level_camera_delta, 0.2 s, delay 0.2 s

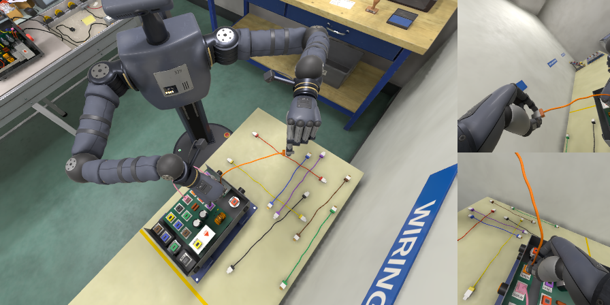R -85 707 212, 16 94 30, 74 9 -67, 0, tips 17 41 125, 18 53 126, 6 45 62, -10 43 56, -22 42 51. L 117 498 244, -15 73 -66, 20 68 71, 4, tips 15 -32 124, 16 -58 125, 7 -45 63, -10 -43 56, -22 -42 51. Base. Camera 862, -7 90 43, 100 8 0

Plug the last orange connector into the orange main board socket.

R499511501500500500500t500514495i502486494m500500500r500500500l500500500 L500500500500500500496t501488497i502512496m500500500r500500500l500500500 B500500500
